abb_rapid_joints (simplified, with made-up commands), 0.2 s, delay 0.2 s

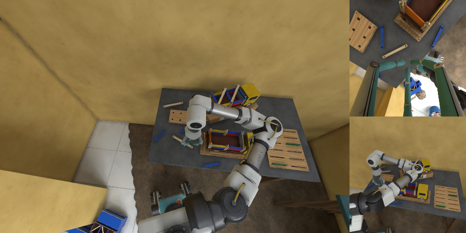R joints 89 57 -67 126 -82 107 83, 371 -191 991, 1 -1 -100, -97 24 -1, 17, tips 0 -15 199, 13 8 199, -13 7 199. Torso joints 302. Base. Camera 107 -33 1810, 48 -12 -87, -26 -97 -1
MoveAbsJ [89.0,57.2,-67.3,125.8,-82.4,106.9,82.6], v10, fine, tool0;
g_MoveTo 17.2;
Set_thumb [0.0,-15.0,199.2];
Set_index [12.6,7.6,199.0];
Set_middle [-13.3,7.4,199.5];
Set_torso [302.4];
Set_base [0.0,0.0,0.0];

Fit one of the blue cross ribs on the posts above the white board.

MoveAbsJ [88.3,59.8,-66.8,126.1,-82.4,106.2,80.4], v300, fine, tool0;
g_MoveTo 16.7;
Set_thumb [0.0,-15.8,199.2];
Set_index [12.5,8.1,199.0];
Set_middle [-13.4,7.4,199.4];
Set_base [1.1,86.4,5.9];
